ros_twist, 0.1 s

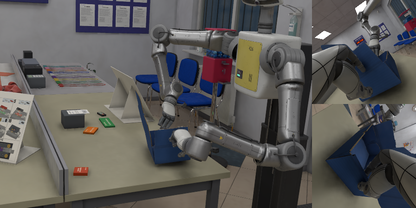R 480 -115 74, 45 2 -89, 10 99 7, 0, tips 17 41 133, 19 60 135, 7 49 67, -12 46 60. L 486 171 103, 2 -67 -74, -12 74 -67, 27, tips 14 -21 134, 16 -80 135, 6 -47 80, -11 -43 72. Base. Camera 984 1581 667, -26 -93 -25, -97 25 5

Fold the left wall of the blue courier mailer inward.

right_twist: {linear: {x: -0.034, y: 0.002, z: -0.038}, angular: {x: 0.07, y: 0.69, z: 0.07}}
right_gripper: {position: 0.000}
right_thumb: {thumb_x: 0.000, thumb_y: -0.001, thumb_z: 0.011}
right_index: {index_x: 0.007, index_y: 0.011, index_z: 0.002}
right_middle: {middle_x: 0.000, middle_y: 0.000, middle_z: 0.000}
right_ring: {ring_x: 0.000, ring_y: 0.000, ring_z: 0.000}
left_twist: {linear: {x: -0.053, y: 0.003, z: -0.036}, angular: {x: 0.01, y: -0.12, z: -0.43}}
left_gripper: {position: 0.028}
left_thumb: {thumb_x: 0.000, thumb_y: 0.000, thumb_z: 0.000}
left_index: {index_x: 0.000, index_y: 0.000, index_z: 0.000}
left_middle: {middle_x: 0.000, middle_y: 0.000, middle_z: 0.000}
left_ring: {ring_x: 0.000, ring_y: 0.000, ring_z: 0.000}
cmd_vel: {linear: {x: 0.000, y: 0.000}, angular: {z: 0.00}}
